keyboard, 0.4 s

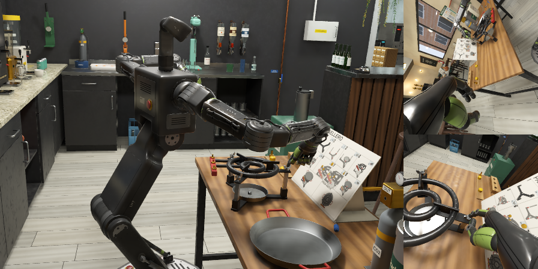R 399 578 1512, -28 95 -13, 16 17 97, 0, tips 33 78 94, 35 111 120, 5 40 64, -10 38 58, -22 38 54. L -17 423 2235, 39 90 18, -61 10 79, 26, tips 16 -26 125, 24 -67 125, 6 -67 125, -10 -40 66, -21 -39 60. Base. Camera 734, 1 28 96, 100 -5 0

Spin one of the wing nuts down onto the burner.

R> a10 f1 s17 index -2 1 -1 L> x1
